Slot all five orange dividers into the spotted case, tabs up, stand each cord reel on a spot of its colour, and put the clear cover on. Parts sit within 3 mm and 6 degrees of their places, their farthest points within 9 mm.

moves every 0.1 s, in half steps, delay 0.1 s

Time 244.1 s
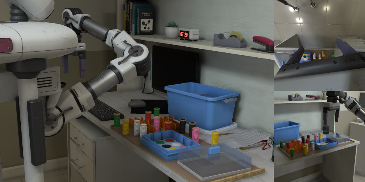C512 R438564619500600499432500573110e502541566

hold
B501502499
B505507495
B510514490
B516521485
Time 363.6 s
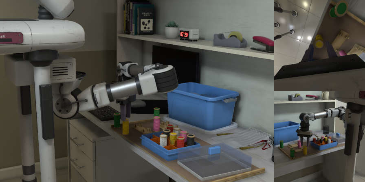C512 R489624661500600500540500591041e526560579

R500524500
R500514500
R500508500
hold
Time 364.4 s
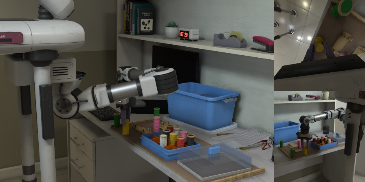C512 R489628661500600500541500591031e527562579

R500500500500500500496
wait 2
R500486500
R500470500
R502446501
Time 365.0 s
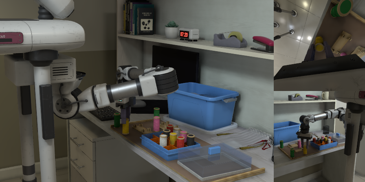C512 R489625661500600500540500591030e526561579

R504428497
R513420482500496500500
R525424465500494500500
R540446444499492502500
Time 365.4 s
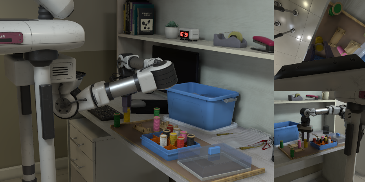C512 R492609657500600501538499592030e524554573

R552468427497488501500
R559486417498486499500
R562496416500486500500
R562502414500486500500
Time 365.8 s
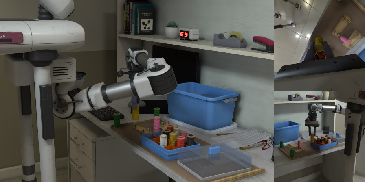C512 R504604640500600501529500596030e521558553

R562502414498486499500
R562500416498486499500e458502412
R559502422498488499500e455494421
R549504434498490499500e466508440
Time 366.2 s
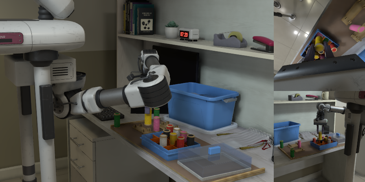C512 R517605623500600500519500598030e513561534

R537506449500492500500e477518456
R522508468500494500500
R509508485
R504506495
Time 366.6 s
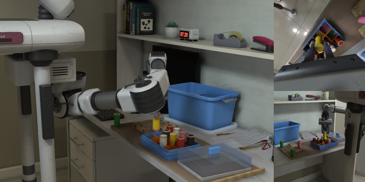C512 R522606615500600500515500599030e510564527

hold
hold
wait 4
R500514500
R501528498
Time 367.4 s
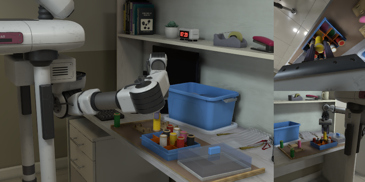C512 R522607615500600500515500599030e510565527

R501546498
R500556500
R498560499
R498556499
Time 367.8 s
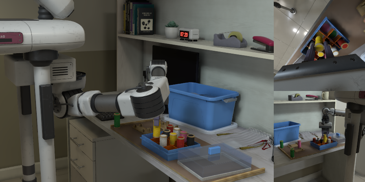C512 R522617615500600500515500599030e510571526

R500542500
R500528500
R500518500
R500512500500500500511
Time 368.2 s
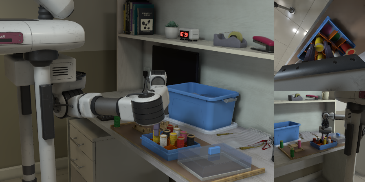C512 R522625615500600500515500599030e510574526

R500506500
hold
hold
hold
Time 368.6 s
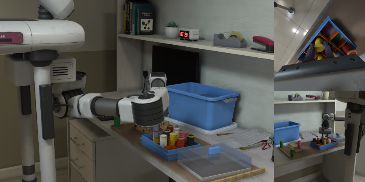C512 R522627615500600500515500599041e511574526

hold
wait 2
R500486500
R500470500
R498456504
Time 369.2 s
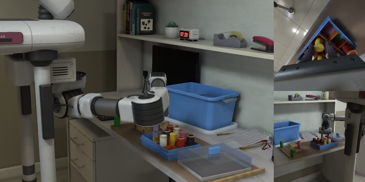C512 R522625615500600500515500599041e510573526

R492452512
R481466531
R468484549
R456496570
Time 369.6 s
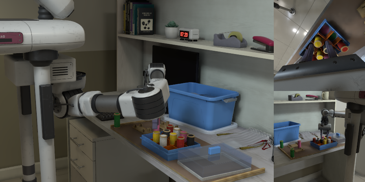C512 R519617619500600500515500599041e514568531

R447498584
R442500590
R441500592
R441500592
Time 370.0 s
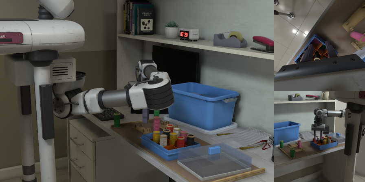C512 R508616637500600500515500599041e522564551

R441500592
R441500592
R441500592
R441500592
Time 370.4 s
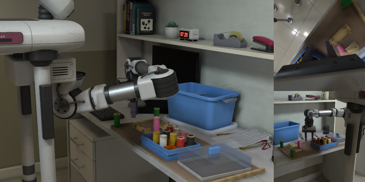C512 R496616656500600499515501599041e526560575

R443500593
R445502589
R447504585
R454510569
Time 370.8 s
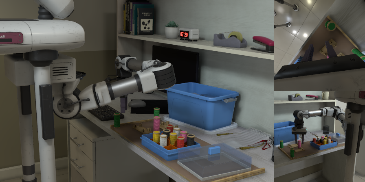C512 R484617676500600499515501599041e524559598

R466516553
R481518531
R491514514
R498508504
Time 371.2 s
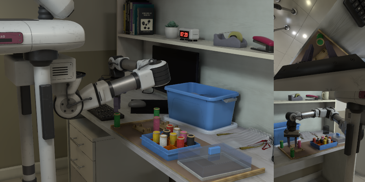C512 R477620686500600499515501599041e521560607

hold
R500500500
hold
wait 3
R502510501
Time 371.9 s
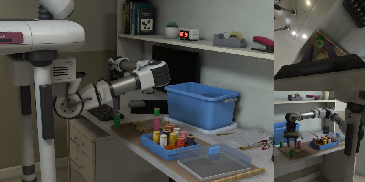C512 R477620686500600500515500599041e522560607

R502522501
R502530501
R502528501500500500496
R500522500
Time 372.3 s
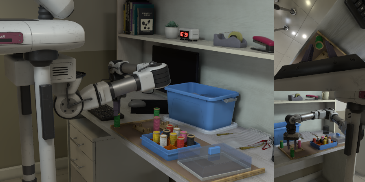C512 R478626686500600500515500599041e522563608

R500514500
R500508500500500500496
hold
R500500500500500500496
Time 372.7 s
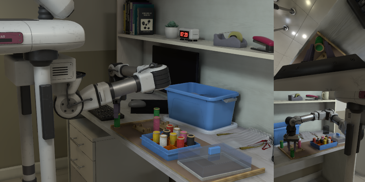C512 R478628686500600500515500599033e522564608

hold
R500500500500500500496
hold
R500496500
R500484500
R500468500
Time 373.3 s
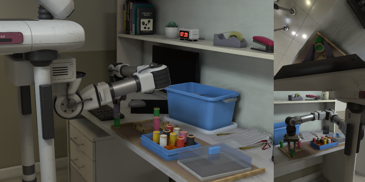C512 R478627686500600499515501599030e522563608

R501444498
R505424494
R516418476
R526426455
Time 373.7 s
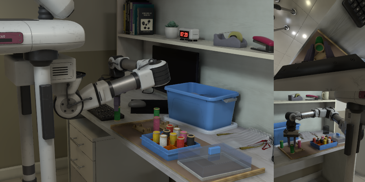C512 R478614685500600500515500599032e521556604

R540450433500500500500
R553474416
R557492407
R558498406
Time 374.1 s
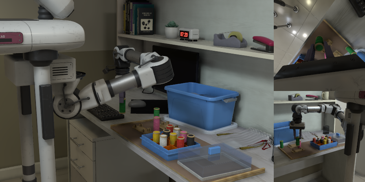C512 R488605670500600500515500599030e524555584

R558500406
R558500406
R558500406
R558500406
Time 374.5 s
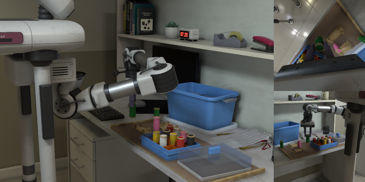C512 R500605649500600500515500599030e524559560

R558500406
R560500406e462508398
R560500406e450492399
R558500406
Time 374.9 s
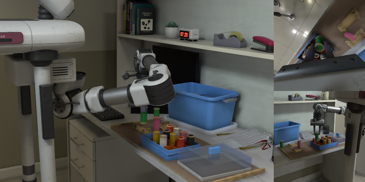C512 R512605629500600500515500599030e516561538

R558500406e451514417
R558500406e440492421
R558500406e439488432
R555500411
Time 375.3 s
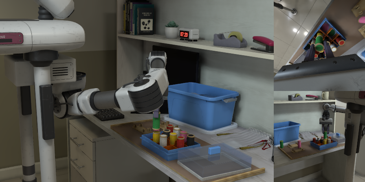C512 R525605609499600501515500599030e503561520

R547504425498500499500
R536506442
R522508464
R511510481
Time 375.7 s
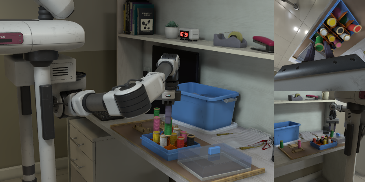C512 R534606594500600500515500599030e497565513

hold
hold
hold
hold
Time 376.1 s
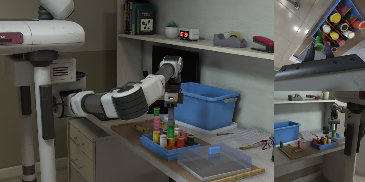C512 R534607593500600500515500599030e497565513

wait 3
R500512500
R500528500
R498546499
R498556499
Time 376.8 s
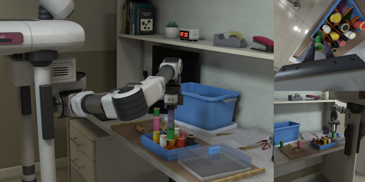C512 R534611593500600500515500599030e497568512

R499558502
R500554500
R500540500
R498526499
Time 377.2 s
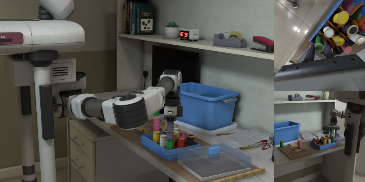C512 R534623593500600500515500599030e497574511

R500516500
R500512500500500500511
R500508500
hold
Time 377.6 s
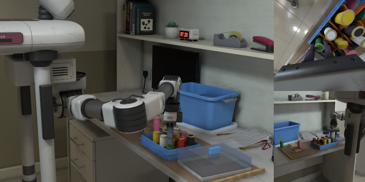C512 R534626593500600500515500599031e497575511

hold
hold
hold
R500484500
R500468500
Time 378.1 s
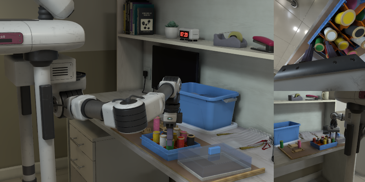C512 R534626593500600500515500599041e497575511

R501452503
R499446506
R497458525
R495476548
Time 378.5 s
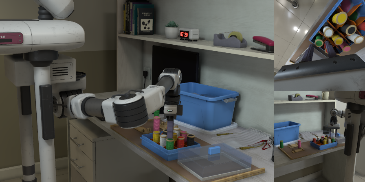C512 R534616594500600500515500599041e498569513

R492490574
R490498592
R488500605
R488500609
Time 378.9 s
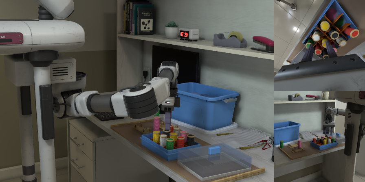C512 R532614611500600500515500599041e510566527

R488500609
R486500609
R487500607
R489500608
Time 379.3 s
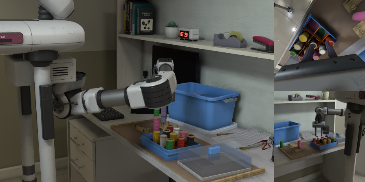C512 R530614634500600499515501599041e521563548

R488500609503500499500
R487502607
R488504605
R489508599
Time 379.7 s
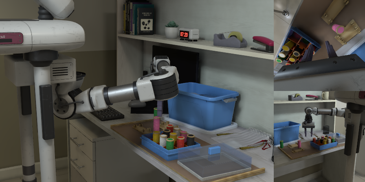C512 R527614657500600500515500599041e526562570

R491518580
R494526559
R498524532
R499518513
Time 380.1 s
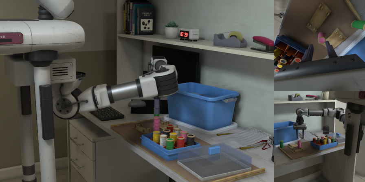C512 R525619673500600500515500599041e527564583

hold
hold
R501500498
hold
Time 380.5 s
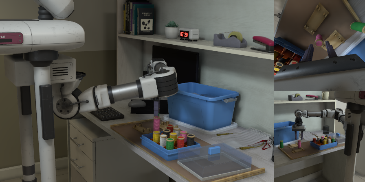C512 R525620673500600500515500599041e527565583

hold
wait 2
R500510500
R500522500
R500528500
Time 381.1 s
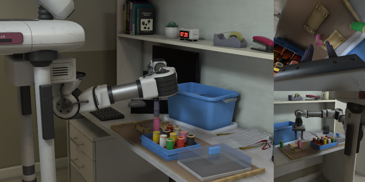C512 R525622673500600500515500599041e527566583

R500528500500500500496
R500524500
R500516500
R500508500
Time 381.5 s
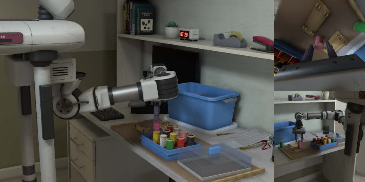C512 R525627673500600500515500599041e528568583

hold
R500500500500500500496
hold
R500500500500500500496
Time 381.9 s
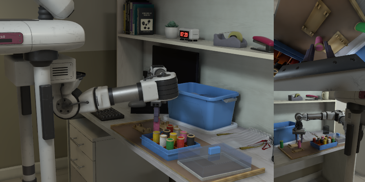C512 R525628673500600500515500599033e528568583

hold
R500500500500500500496
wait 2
R500486500
R500468500
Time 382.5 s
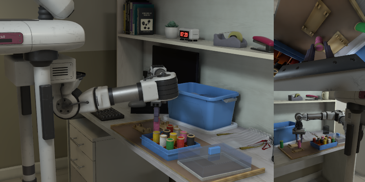C512 R525628673500600500515500599030e528568583

R501442498
R499424493
R494418475
R491424454
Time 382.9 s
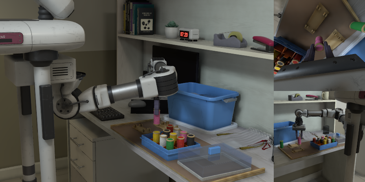C512 R525614672500600500515500599030e526561581

R488446428
R482472407
R479490395
R478498392
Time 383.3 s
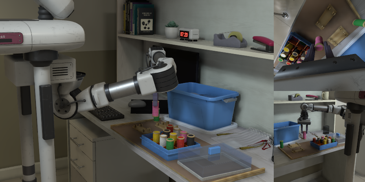C512 R522605656501600501515499599030e524557563

R480500393
R481502398
R483506415
R485508433
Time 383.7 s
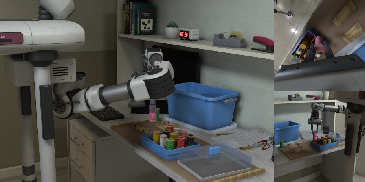C512 R518605634501600501515499599030e517559542

R491510458
R497510479
R499506493
hold
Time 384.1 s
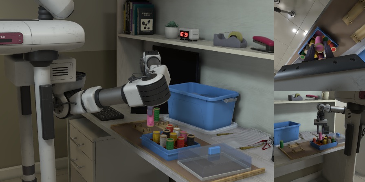C512 R516606626500600500515500599030e515561536

hold
hold
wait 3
R500514500
R503530499
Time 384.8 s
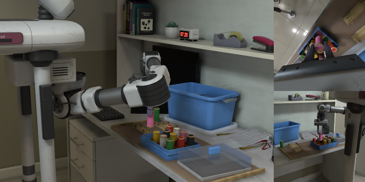C512 R516608626500600500515500599030e515561536

R503546499
R501556498
R500560500
R500556500
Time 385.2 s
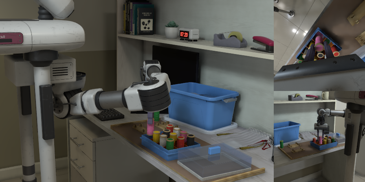C512 R516619626500600500515500599030e516567536

R500542500
R498528499
R500518500
R500512500500500500510
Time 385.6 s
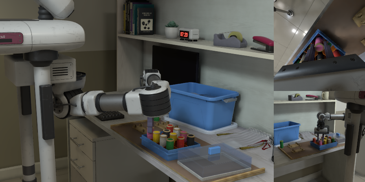C512 R516626626500600500515500599030e516570535

hold
hold
hold
hold
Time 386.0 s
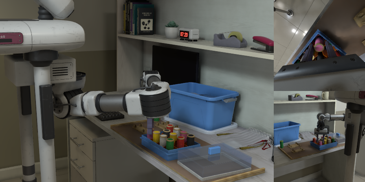C512 R516627626500600500515500599040e516570535

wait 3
R500488500
R500472500
R502454501
R502444505
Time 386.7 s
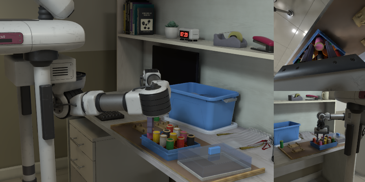C512 R516623626500600500515500599040e516568535

R503454521500496500500
R505474542500492500500
R508490568500488500500
R510498587500486500500
